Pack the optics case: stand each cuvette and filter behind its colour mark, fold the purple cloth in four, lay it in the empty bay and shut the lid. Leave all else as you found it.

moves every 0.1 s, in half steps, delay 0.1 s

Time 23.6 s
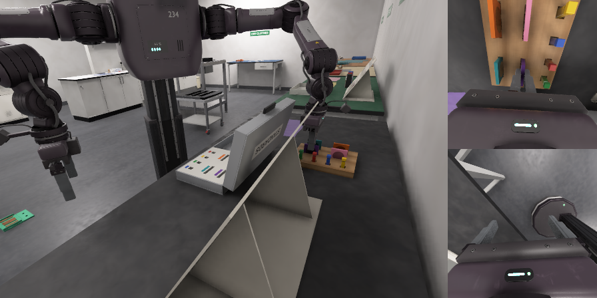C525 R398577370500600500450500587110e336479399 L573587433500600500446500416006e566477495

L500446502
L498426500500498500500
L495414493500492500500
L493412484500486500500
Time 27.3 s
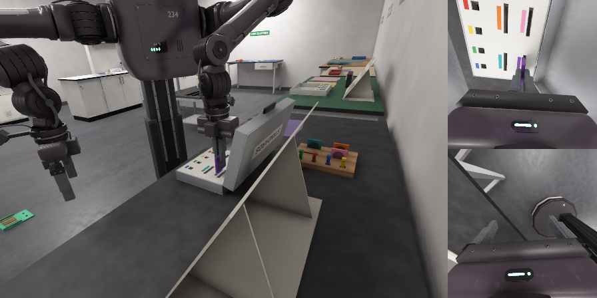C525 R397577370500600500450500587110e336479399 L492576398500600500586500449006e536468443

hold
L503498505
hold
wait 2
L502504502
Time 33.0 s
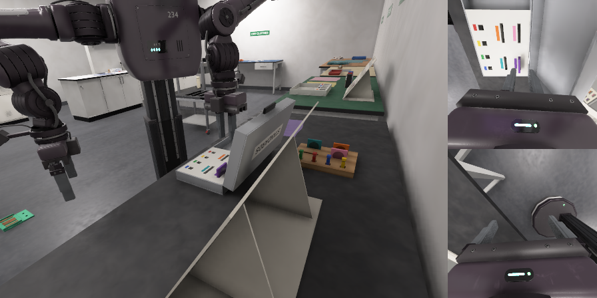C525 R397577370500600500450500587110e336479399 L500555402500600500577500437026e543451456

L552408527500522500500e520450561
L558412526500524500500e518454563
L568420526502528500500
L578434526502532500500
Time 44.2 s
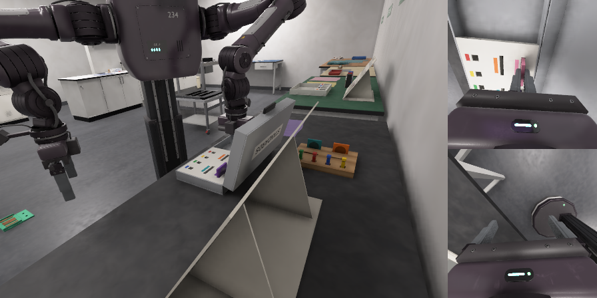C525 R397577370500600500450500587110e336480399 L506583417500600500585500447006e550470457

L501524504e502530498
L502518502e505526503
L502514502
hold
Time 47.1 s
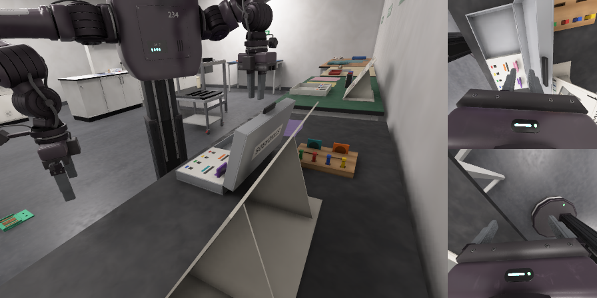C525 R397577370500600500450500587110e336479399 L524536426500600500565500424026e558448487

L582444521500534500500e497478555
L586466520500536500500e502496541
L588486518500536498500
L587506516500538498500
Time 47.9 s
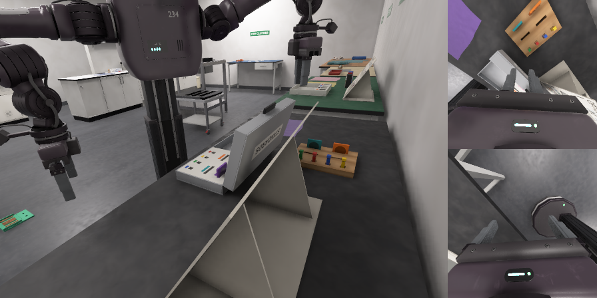C525 R397577370500600500450500587110e336479399 L562534432499600501513501401026e560448504

L567572514498538498500e515538497
L558578516498538498500e519554498
L549582518498536500500e518560500
L541586521500536500500e515554499
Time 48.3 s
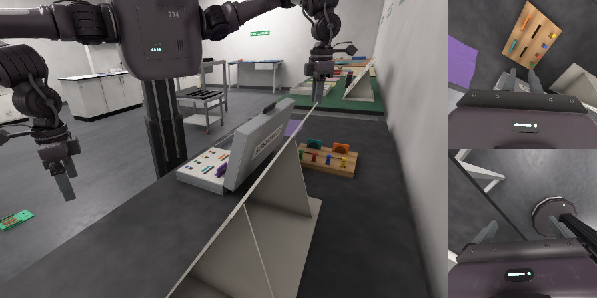C525 R398577370500600500450500587110e336479399 L574549435500600501488500401026e563456504

L532586523500538498500e512554500
L521582527498538498500e509548506
L510576529498536500500e506546509
L502566529498530500500e504546509
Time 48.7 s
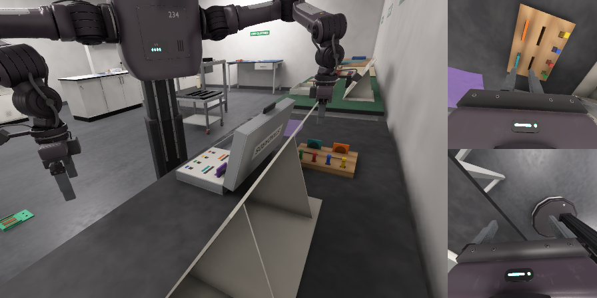C525 R398577370500600500450500587110e336480399 L581570440500600501457501410026e566470506

L497556524498524500500e502536509
L497542516500514500500
L496528507
L498514502
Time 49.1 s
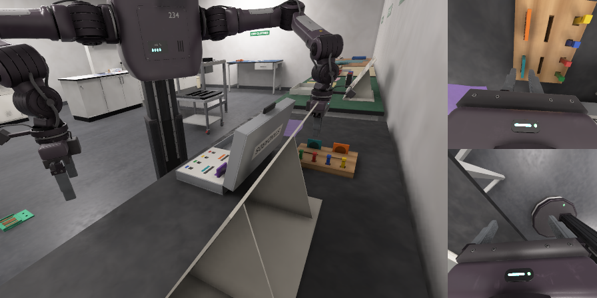C525 R398577370500600500450500587110e336480399 L581579444500600501447501415026e566475508

hold
L498498502
hold
hold
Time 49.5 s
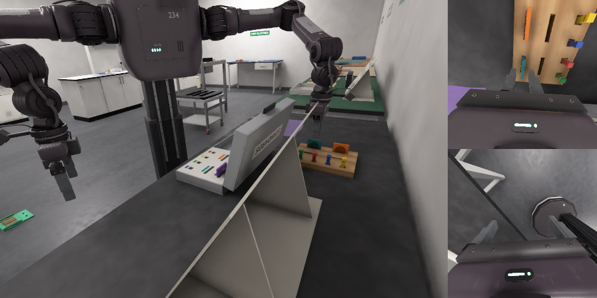C525 R398577370500600500450500587110e336480399 L580580444500600501447501415026e566476507

hold
hold
L496498501
hold
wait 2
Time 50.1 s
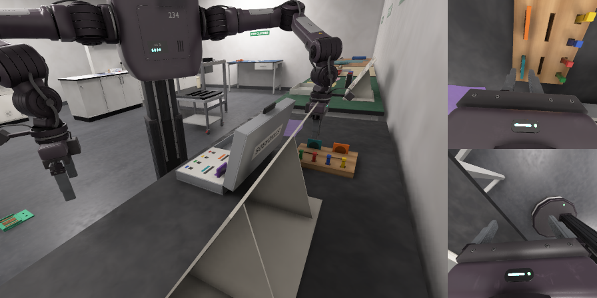C525 R398577370500600500450500587110e336480399 L580580444500600501447501415026e566476507

L500506500
L500514500
Re503498496 L498524502e501518494
L498530502498502500500
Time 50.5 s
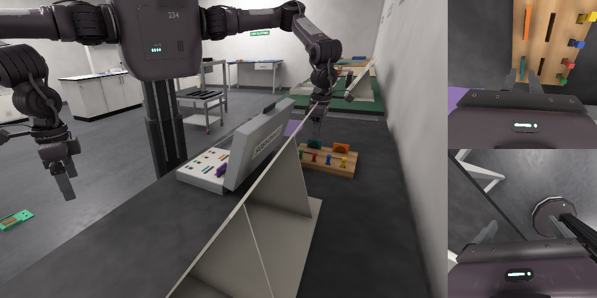C525 R397577370500600500450500587110e336480399 L580583443500600501447501415026e566476506

L500526502
L500516500
L498508502
hold
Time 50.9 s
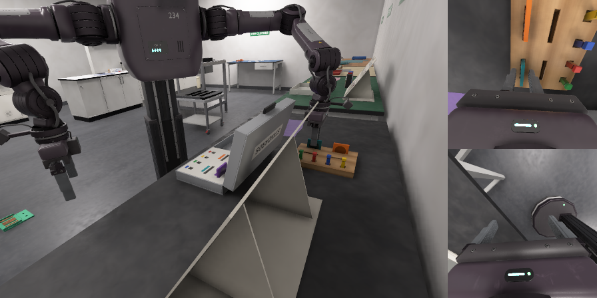C525 R398577370500600500450500587110e336480399 L580588444500600500446500416026e566479506

hold
L500498502500500500474
hold
hold
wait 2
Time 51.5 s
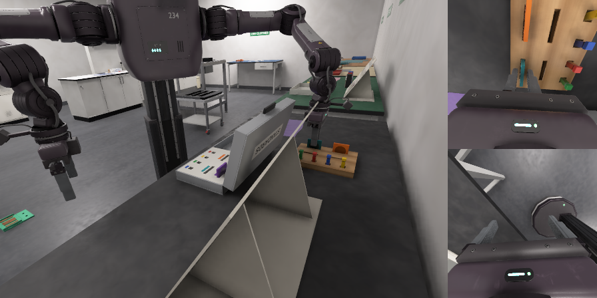C525 R398577370500600500450500587110e336480399 L580588443500600500446500416013e566479505

hold
hold
hold
L498488502
L498472502
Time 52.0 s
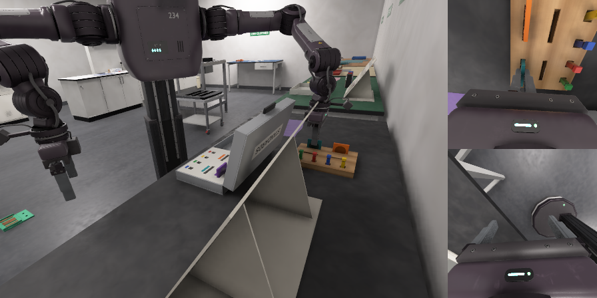C525 R398577370500600500450500587110e336480399 L580587443500600500446500416006e566479506

L500448502
L498428500500498500500
L493412493500494500500
L488406481500488500500
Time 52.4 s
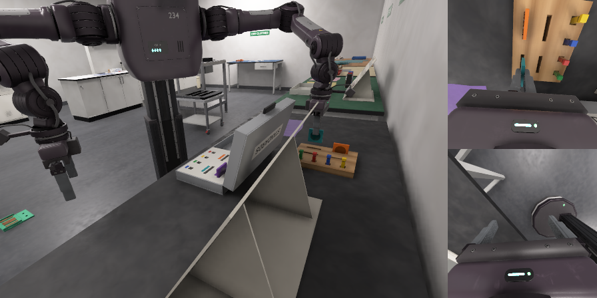C525 R398577370500600500450500587110e336480399 L580575443500600500447500415006e566477509

L479410463502478500500
L469416451502468500500e499460453
L461420451500464500500e495446452
L455420458500464500500e492440462
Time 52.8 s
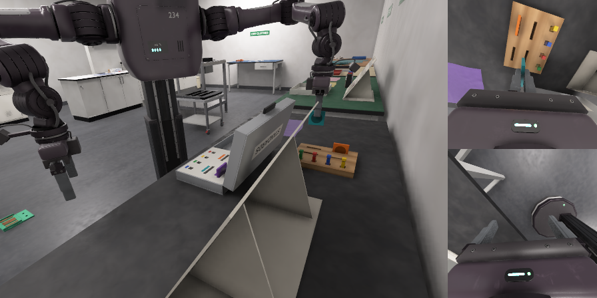C525 R398577370500600500450500587110e336479399 L575556434500600500465500406006e566471506

L451424468500464500500e488444467
L448428475500464500500e484442468
L443434480500464500500e482444476
L438438483500464502500e480446478
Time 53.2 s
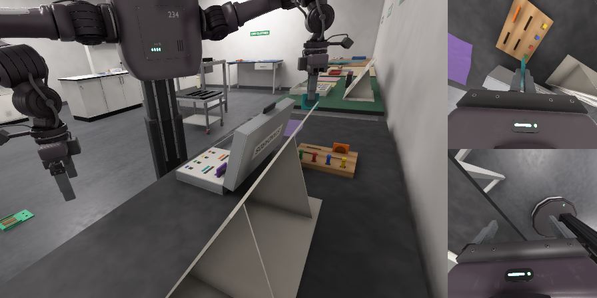C525 R397577370500600500450500587110e336479399 L564539427501600500492500400006e563458500

L433448486500464502500e480452480
L429456488500462500500e478456477
L422466490500462500500e479462475
L418476489500464502500e481470472
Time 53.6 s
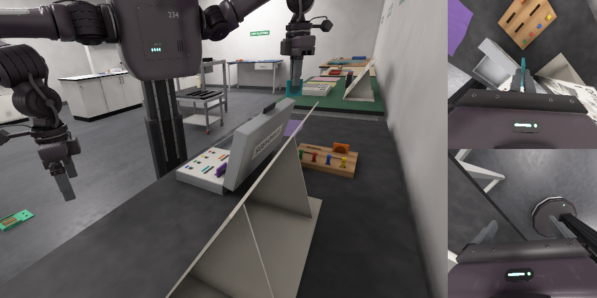C525 R397577370500600500450500587110e336479399 L546528423501600500523500403006e558445495

L415492489500464502500e480470467
L411506488500464500500e480476459
L407520485500464500500e484492448
L406534483500464502500e486504438
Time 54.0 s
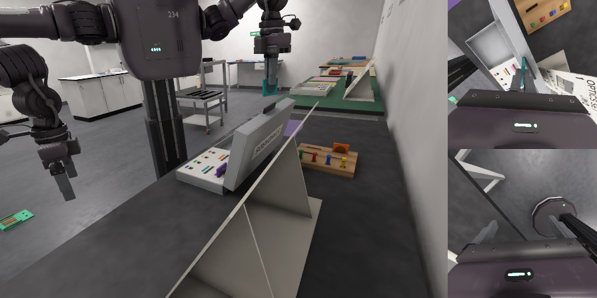C525 R397577370500600500450500587110e336479399 L526529420501600500548500413006e553440486

L410544482500468502500
L416554481500470502500
L421560478498472502500
L425564477498476500500
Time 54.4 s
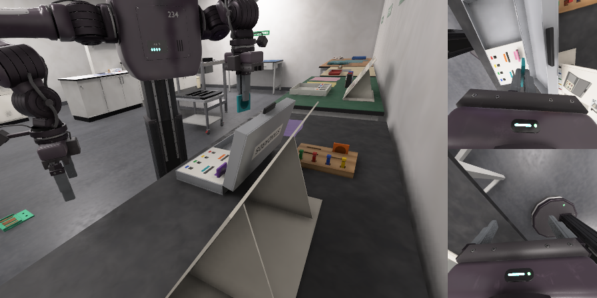C525 R397577370500600500450500587110e336479399 L509539415500600500566500424006e551442474

L429570475498478500500
L432574474500478502500
L434574474500480502500
L440574475498482500500
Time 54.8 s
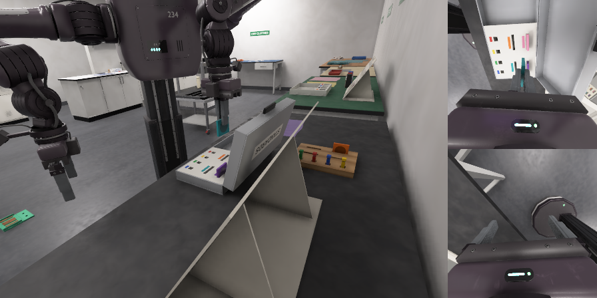C525 R397577370500600500450500587110e336479399 L493555409500600501578500437006e544451456

L448570477498484500500
L459566481498486500500
L475560491
L490552498500498502500
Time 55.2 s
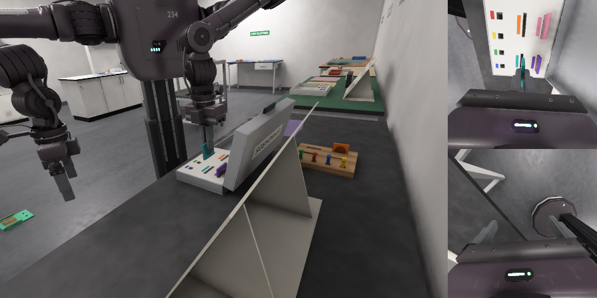C525 R397577370500600500450500587110e336479399 L482571404501600500584499446006e535463443

L498540502e492522490
L502528502
L502514502
hold
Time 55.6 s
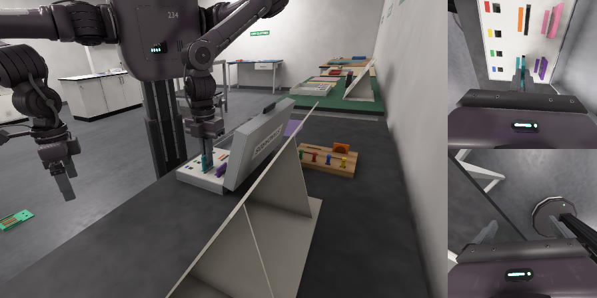C525 R397577370500600500450500587110e336479399 L482579404500600500584500446006e532469441

hold
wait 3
L503498505
hold
hold
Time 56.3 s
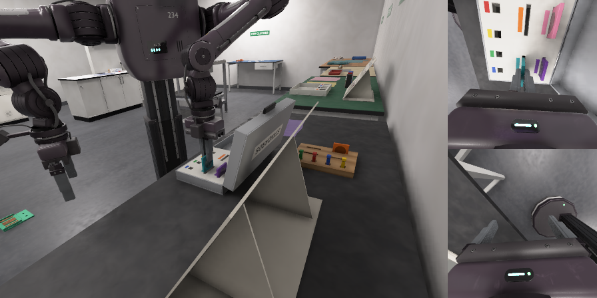C525 R397577370500600500450500587110e336479399 L482579404500600500584500446006e533469441

hold
L502500502
L504504503
L504506503
L501508504
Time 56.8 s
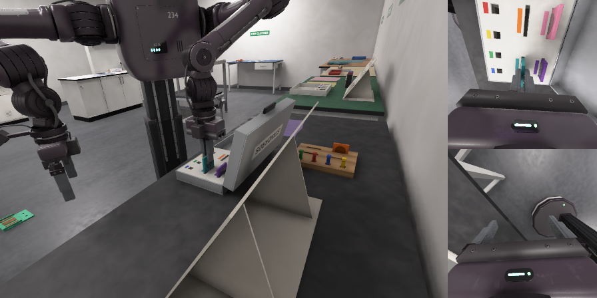C525 R397577370500600500450500587110e336479399 L483580404500600500584500446006e533470441

L499508504
L500506502
hold
hold
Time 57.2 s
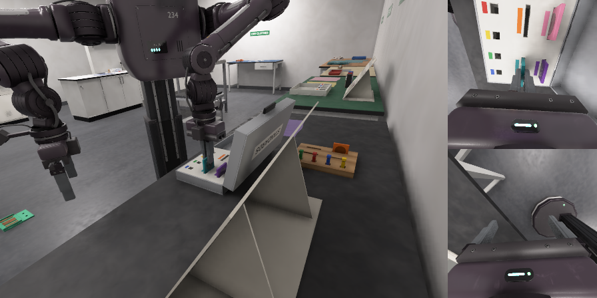C525 R397577370500600500450500587110e336479399 L482581404500600500584500446006e533470441

hold
L502508502
L502516502
L502522502
L502528502
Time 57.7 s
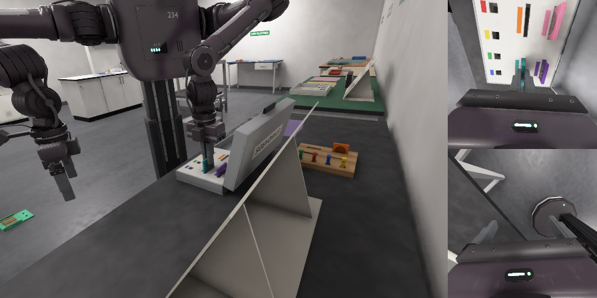C525 R397577370500600500450500587110e336479399 L482582404500600500584500446006e532471440

L502528502
L502524502
L502518502
hold
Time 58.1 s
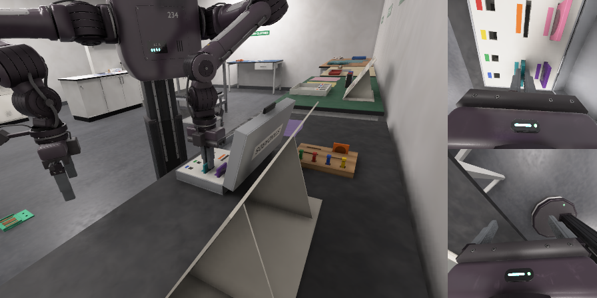C525 R397577370500600500450500587110e336479399 L482586404500600500584500446006e532474440

hold
hold
L502510502
L502506502
L502502502
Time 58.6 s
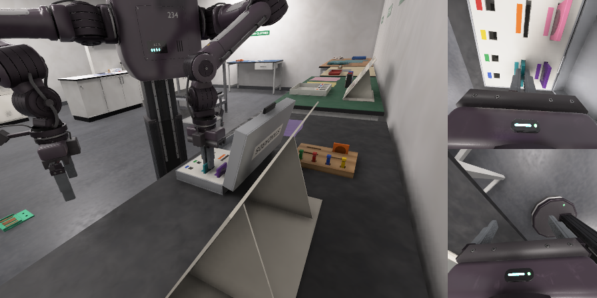C525 R397577370500600500450500587110e336479399 L482586404500600500584500446006e532474440

L502500502500500500520
hold
hold
hold
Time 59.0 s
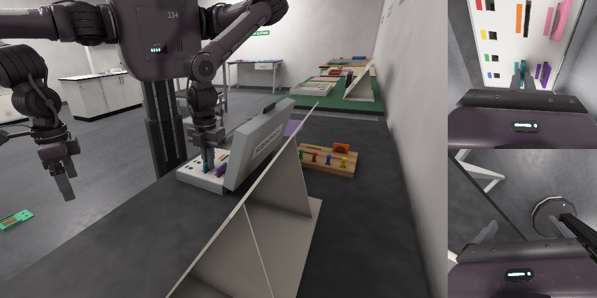C525 R397577370500600500450500587110e336479399 L483586404500600500584500446022e532474440

hold
hold
L499496504
L499486504
L502470502e500478502
